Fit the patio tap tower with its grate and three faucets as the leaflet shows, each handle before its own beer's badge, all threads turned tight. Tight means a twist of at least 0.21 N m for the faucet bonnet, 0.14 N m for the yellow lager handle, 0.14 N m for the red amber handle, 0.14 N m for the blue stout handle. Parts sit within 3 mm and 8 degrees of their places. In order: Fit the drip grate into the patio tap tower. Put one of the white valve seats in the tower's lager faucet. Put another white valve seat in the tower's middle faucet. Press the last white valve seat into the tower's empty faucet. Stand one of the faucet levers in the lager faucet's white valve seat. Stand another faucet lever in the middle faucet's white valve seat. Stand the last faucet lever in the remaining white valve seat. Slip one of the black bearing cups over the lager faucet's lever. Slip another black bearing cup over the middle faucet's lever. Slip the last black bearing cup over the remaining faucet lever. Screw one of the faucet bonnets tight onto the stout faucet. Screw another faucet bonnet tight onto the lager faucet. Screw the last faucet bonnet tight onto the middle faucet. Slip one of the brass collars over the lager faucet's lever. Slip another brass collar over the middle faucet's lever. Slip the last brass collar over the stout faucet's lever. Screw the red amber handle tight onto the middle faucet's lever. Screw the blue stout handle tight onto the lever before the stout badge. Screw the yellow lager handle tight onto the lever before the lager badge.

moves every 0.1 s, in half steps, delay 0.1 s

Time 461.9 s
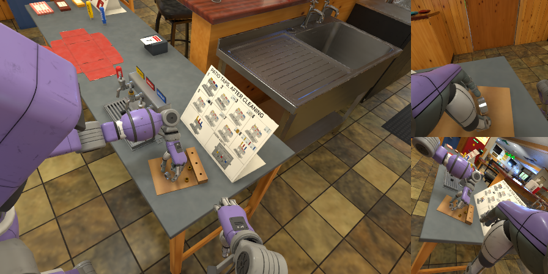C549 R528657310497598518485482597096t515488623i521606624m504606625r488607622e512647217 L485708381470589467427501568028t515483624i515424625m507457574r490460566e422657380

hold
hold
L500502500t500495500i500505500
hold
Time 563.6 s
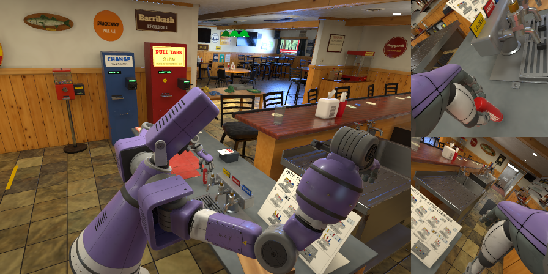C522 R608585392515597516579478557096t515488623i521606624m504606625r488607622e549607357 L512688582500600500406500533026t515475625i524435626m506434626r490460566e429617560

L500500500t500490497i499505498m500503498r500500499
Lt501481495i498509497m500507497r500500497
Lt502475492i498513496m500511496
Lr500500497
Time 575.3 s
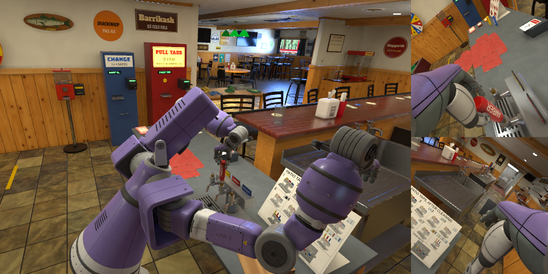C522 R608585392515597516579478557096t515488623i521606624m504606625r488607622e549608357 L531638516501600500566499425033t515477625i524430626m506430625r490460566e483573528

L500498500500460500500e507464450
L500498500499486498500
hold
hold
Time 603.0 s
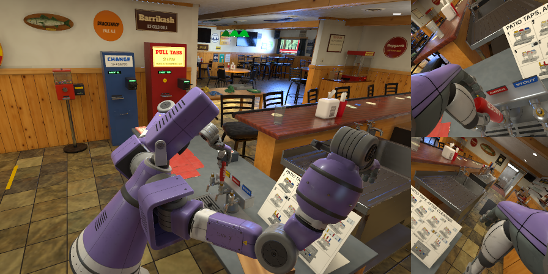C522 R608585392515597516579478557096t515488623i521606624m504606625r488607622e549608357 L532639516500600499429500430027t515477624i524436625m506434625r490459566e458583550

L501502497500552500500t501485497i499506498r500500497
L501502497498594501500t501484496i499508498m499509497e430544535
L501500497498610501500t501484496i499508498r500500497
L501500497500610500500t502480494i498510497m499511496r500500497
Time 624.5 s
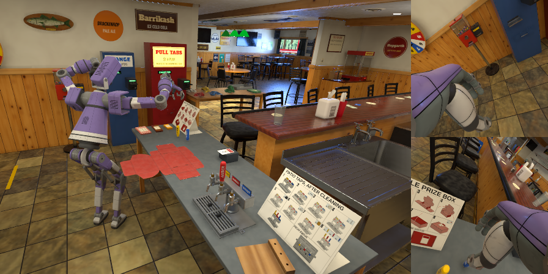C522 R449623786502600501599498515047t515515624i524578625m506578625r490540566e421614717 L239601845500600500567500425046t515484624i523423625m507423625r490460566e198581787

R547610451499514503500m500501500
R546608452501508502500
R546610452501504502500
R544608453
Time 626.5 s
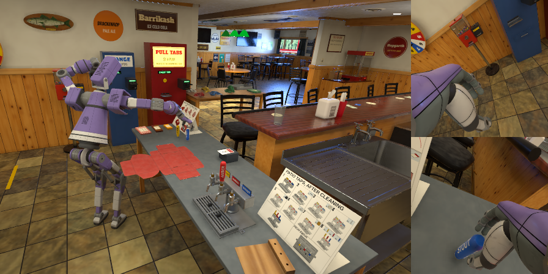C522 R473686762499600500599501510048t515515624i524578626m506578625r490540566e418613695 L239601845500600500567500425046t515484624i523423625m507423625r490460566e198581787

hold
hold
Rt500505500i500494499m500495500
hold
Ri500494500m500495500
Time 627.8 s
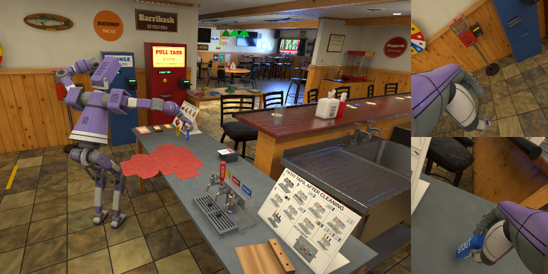C522 R473688762500600500600500510026t515524624i524565625m506565625r490540566e418613695 L239601845500600500567500425046t515484624i523423625m507423625r490460566e198581787

Rt501515496i499496498m500496497r500500497
Rt502524493i499493497m500493496
Rt502523493i499491497m500491496r500500497
R500494500i498489497m500489496r500500497
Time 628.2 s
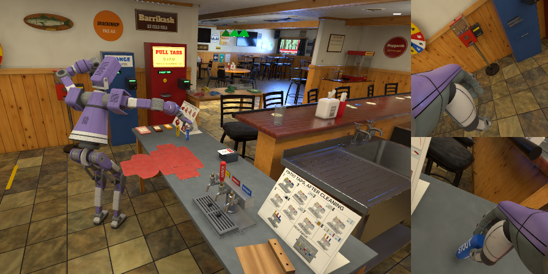C522 R473688762500600500600500510023t515526624i524564625m506564625r490540565e418613695 L239601845500600500567500425046t515484624i523423625m507423625r490460566e198581787

R500486500
R500476500r500500497
R500468500m499489496
R500472500r500501497
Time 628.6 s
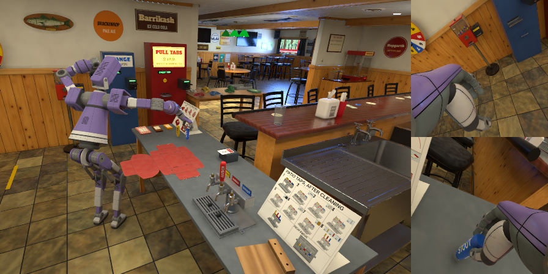C522 R473685762500600500600500510022t515527624i524564625m507564625r490540561e417612695 L239601845500600500567500425046t515484624i523423625m507423625r490460566e198581787

hold
hold
Rr500501498
hold
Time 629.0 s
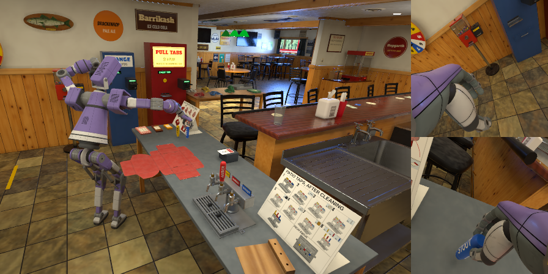C522 R473682762500600500600500510022t515527624i523564625m506564625r490541558e417611694 L239601845500600500567500425046t515484624i523423625m507423625r490460566e198581787

R495486504499496498500
R487466510500490500500
R476438520500482500500
R462416531500470500500
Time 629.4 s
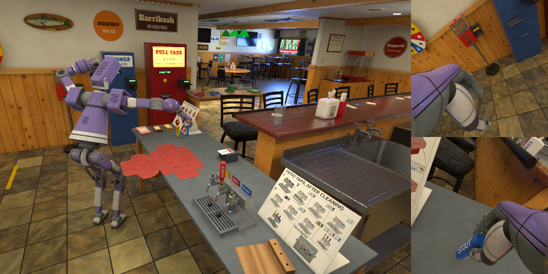C522 R471677764500600500599500514022t515527624i523564625m506564625r490542556e417611693 L239601845500600500567500425046t515484624i523423625m507423625r490460566e198581787

R452402538500462500500e493492481
R447396543500458500500e494498483
R446396546501458502500
R445396546501456502500
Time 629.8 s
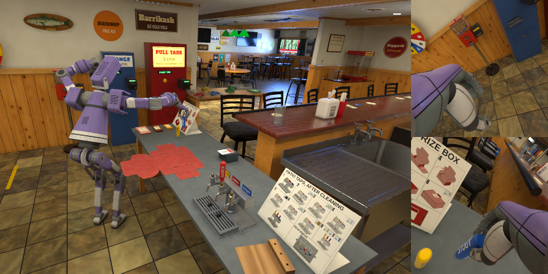C522 R463660770501600500593499536022t515527624i523564625m506564625r490542556e415609689 L239600845500600500567500425046t515484624i523423625m507423625r490460566e198581787

R445398546501456502500
R444400545500456500500
R444400545498456501500
R443398547498454501500
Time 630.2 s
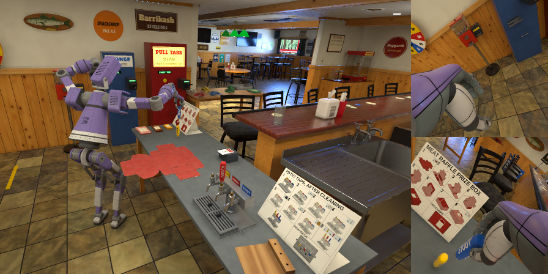C522 R450637781500600500575500566022t515527624i523564625m506564625r490542556e417610692 L239601845500600500567500425046t515484624i523423625m507423625r490460566e198581787

R444400549501454502500
R443400547501454502500
R443400547500454500500
R439400549500454500500e504492620
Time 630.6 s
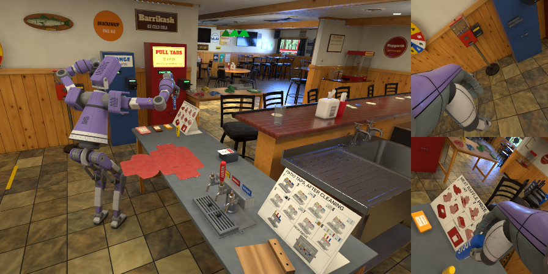C522 R439616790500600500550500587022t515527624i523564625m506564625r490542556e420613707 L239600845500600500567500425046t515484624i523423625m507423625r490460566e198581787

R442402550500454500500e493472616
R443406547498454501500e484452601 Le499500498
R447422543498460501500e479446577
R456444534499468498500e482452546
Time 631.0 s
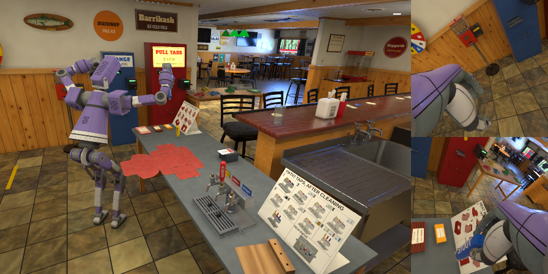C522 R427596800499600499519501598022t515527624i523564625m506564625r490542556e419608730 L239601845500600500567500425046t515484624i523423625m507423625r490460566e198580787

R474470519502480499500e491470522
R489488510502490499500e496486506
Re500496500
R500500500500500500500
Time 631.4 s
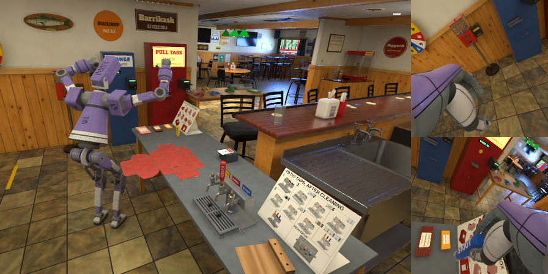C522 R422591804500600500507500600022t515527624i523564625m506564625r490542556e416601737 L239600845500600500567500425046t515484624i523423625m507423625r490460566e198580787

hold
B500500498
B500499491
B499499480
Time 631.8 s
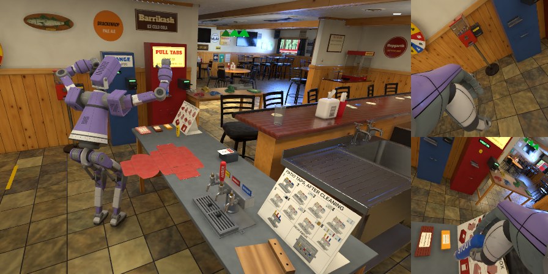C522 R422591803500600500507500600022t515527624i523564625m506564625r490542556e416601737 L240601845500600500566500425046t515484624i523423625m507423625r490460566e198580787

B499498468
B499497457
B499497448
B498497439
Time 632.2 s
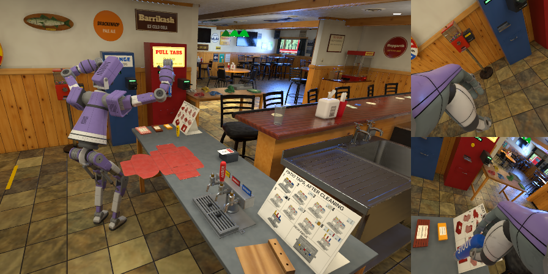C522 R431591789500600500517500599022t515527624i523564625m506564625r490542556e419601726 L254601849500600500559500419046t515484624i523423625m507423625r490460566e205580794

B498496432
B498495427
B498495420
B498495418
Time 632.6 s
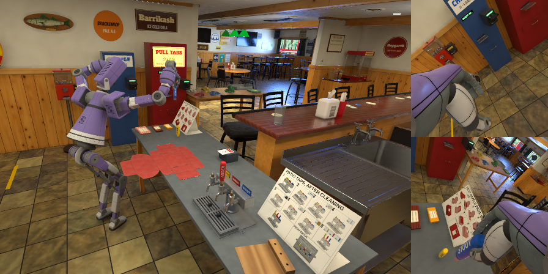C522 R446591759500600500536500593022t515527624i523564625m506564625r490542556e421601700 L283601852500600500542500409046t515484624i523423625m507423625r490460566e224580808

B498495416
B498495415
R500500500 B497495418
B497495419
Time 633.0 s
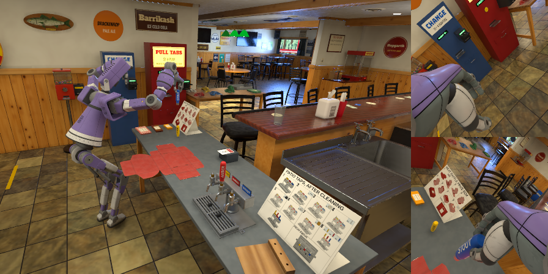C522 R454591720500600500557500582022t515527624i523564625m506564625r490542556e416601669 L319601849500600500519500402046t515484624i523423625m507423625r490460566e250580820

B498496423
B498496430
B498496437
B499496444
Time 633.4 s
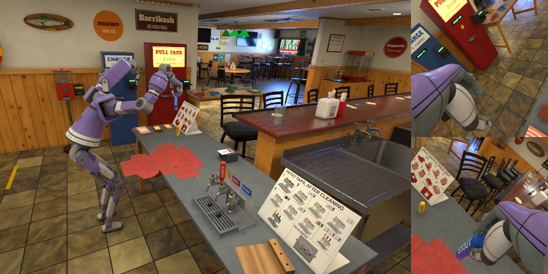C522 R454591684500600500573500568022t515527624i523564625m506564625r490542556e405601641 L348601839500600500498500400046t515484624i523423625m507423625r490460566e276580825

B499497452
B499498463
B499499475
B500499485
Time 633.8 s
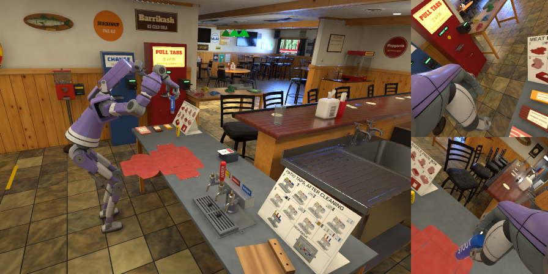C522 R450591662500600500581500558022t515527624i523564625m506564625r490542556e396601625 L365600829500600500485500401046t515484624i523423625m507423625r490460566e293580825

hold
hold
hold
hold
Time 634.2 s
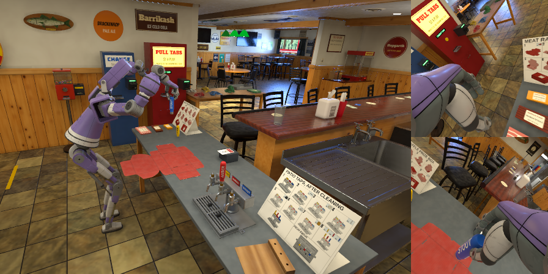C522 R450591660500600500582500557022t515527624i523564625m506564625r490542556e394601622 L367601828500600500483500401046t515484624i523423625m507423625r490460566e296580825

hold
hold
L521510488500508500500t500501500i500498500m500499500
L546524476500516500500
L570544462500526500500
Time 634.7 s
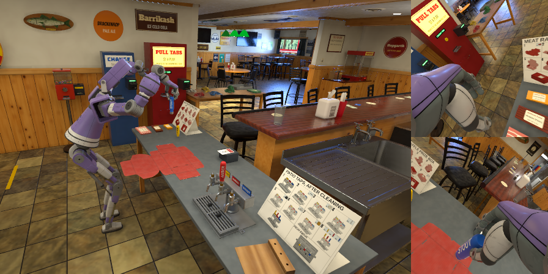C522 R449591660500600500582500557022t515527624i523564625m506564625r490542556e394601622 L368601828500600500482500402047t515484624i523423625m507423625r490460566e297580824

L584564453500530500500
L593578449500534500500e559512494
L593580449500534500500e558512492
L593580449499534498500e562518490
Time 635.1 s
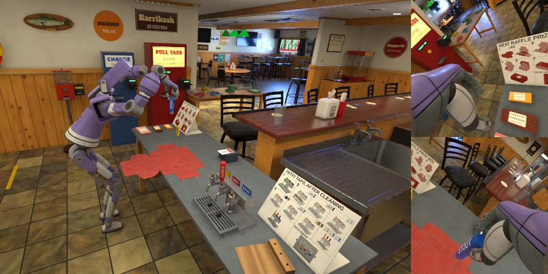C522 R449591660500600500582500557022t515527624i523564625m506564625r490542556e394601622 L385613819499600501462500407048t515485624i523422625m507422625r490460566e307582824

L594582446499534498500e566524489
L591582450499534498500e566528486
L591584450499534498500e567528482
L591588450499534498500
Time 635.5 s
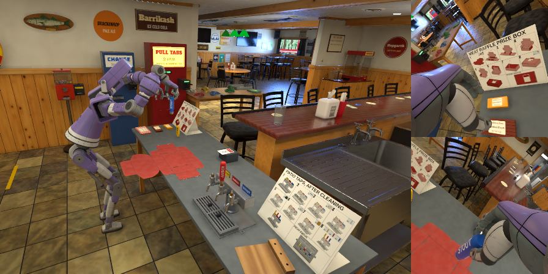C522 R449591660500600500582500557022t515527624i523564625m506564625r490542556e394601622 L403629808499600501442500419048t515485624i523422625m507422625r490460566e321586821

L591586450499534498500
L591586450499534498500
L589586451499532498500
L589586453501532497500e567546459
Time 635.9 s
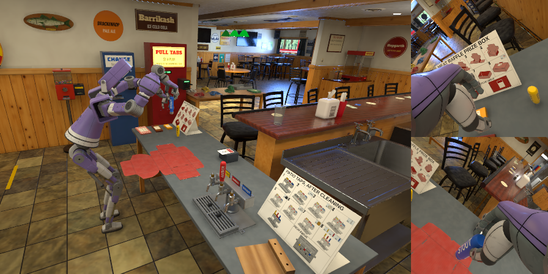C522 R449591660500600500582500557022t515527624i523564625m506564625r490542556e394601622 L422647798499600500424499435048t515485624i523422625m507422625r490460566e335594816

L589588453501532497500
L587588454499532498500
L580586458499530498500
L563574465501524497500
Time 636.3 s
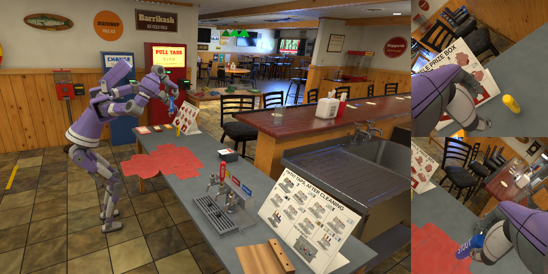C522 R449591660500600500582500557022t515527624i523564625m506564625r490542556e394601623 L438662789499600500413499451048t515485624i523422625m507422625r490460566e349605806

L542556478501514497500
L522528490500506496500
hold
L501500502499500498500
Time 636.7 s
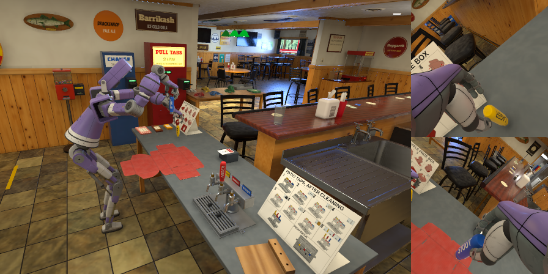C522 R450591660500600500582500557022t515527624i523564625m506564625r490542556e394601623 L449676783499600500406499465048t515485624i524422625m507422625r490460566e356614798

hold
hold
L499516503
L495532504e500510500
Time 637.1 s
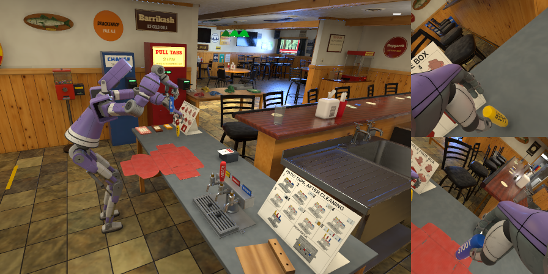C522 R449591660500600500582500557022t515527624i523564625m506564625r490542556e394601623 L450676783500600500406500465048t515485624i524422625m507422625r490460566e356614799

L495546504e501514497
L497544504e503518496
L498540501
L501526502
